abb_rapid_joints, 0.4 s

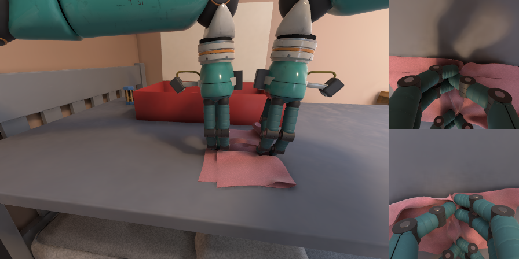R joints 102 52 -77 100 -89 79 71, 490 -81 816, -5 9 -99, -100 1 5, 0, tips 0 -7 142, 12 8 144, -12 7 145. L joints 95 37 -64 92 -98 91 69, 490 6 815, -5 -9 -99, 100 -8 -5, 0, tips 0 2 141, 12 -3 143, -12 -6 144. Torso joints 400. Base. Head 8 22. Camera 190 13 964, 92 13 -37, 14 -99 0
T_ROB_R: MoveAbsJ [101.9,52.3,-76.9,100.2,-88.6,78.9,70.7], vmax, fine, tool0;
T_ROB_R: g_MoveTo 0.0;
T_ROB_R: Set_thumb [0.0,-6.5,142.1];
T_ROB_R: Set_index [11.5,7.9,144.5];
T_ROB_R: Set_middle [-11.5,7.5,144.7];
T_ROB_L: MoveAbsJ [95.3,36.7,-63.5,91.8,-98.4,90.9,68.9], vmax, fine, tool0;
T_ROB_L: g_MoveTo 0.0;
T_ROB_L: Set_thumb [0.0,1.8,141.1];
T_ROB_L: Set_index [11.5,-2.7,142.9];
T_ROB_L: Set_middle [-11.5,-6.1,144.2];
Set_torso [400.2];
Set_base [0.0,0.0,0.0];
Set_head [7.9,22.0];

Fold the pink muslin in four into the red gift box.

T_ROB_R: MoveAbsJ [103.3,53.2,-76.2,101.3,-88.2,80.1,71.4], vmax, fine, tool0;
T_ROB_R: Set_thumb [0.0,8.2,134.0];
T_ROB_R: Set_index [11.5,-6.1,138.5];
T_ROB_R: Set_middle [-11.5,-5.7,138.3];
T_ROB_L: MoveAbsJ [96.6,37.6,-62.6,93.2,-97.9,92.0,71.2], vmax, fine, tool0;
T_ROB_L: Set_thumb [0.0,-10.7,134.0];
T_ROB_L: Set_index [11.5,7.4,138.7];
T_ROB_L: Set_middle [-11.5,8.1,138.2];
